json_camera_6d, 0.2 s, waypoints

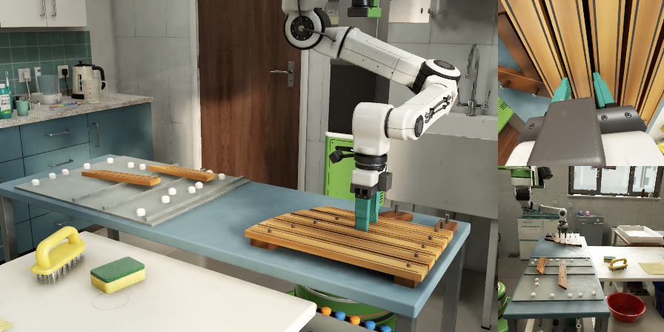R 261 121 1167, 0 96 26, -55 22 -81, 46. Base. Camera 470, 0 -96 -27
{"arm": {"position": [0.261, 0.121, 1.167], "rotation": [0.838, 0.143, -0.526, -0.545, 0.222, -0.808], "gripper": 0.046}, "base": [0.000, 0.000, 0.000]}

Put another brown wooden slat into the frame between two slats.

{"arm": {"position": [0.261, 0.120, 1.167], "rotation": [0.838, 0.143, -0.526, -0.545, 0.222, -0.808], "gripper": 0.056}, "base": [0.000, 0.000, 0.000]}
